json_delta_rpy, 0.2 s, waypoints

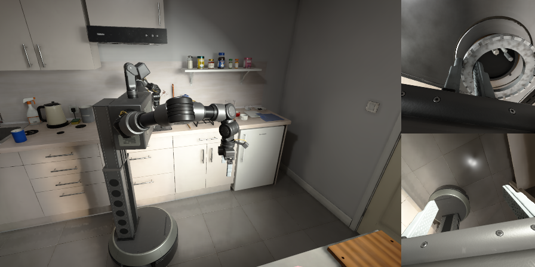R 564 -387 1077, 0 0 -100, 0 -100 0, 110. L 75 777 974, 0 -1 -100, -35 94 -1, 20. Base. Camera 358 -1196 1618, 8 91 -40, 100 -9 1

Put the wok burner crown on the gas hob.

{"right": {"position": {"x": 0.3, "y": 0.6, "z": 0.1}}, "left": {"position": {"x": -0.6, "y": 3.2, "z": -20.2}, "rotation": {"roll": 0.3, "pitch": 0.1, "yaw": 0.0}, "grip": 0.00}}
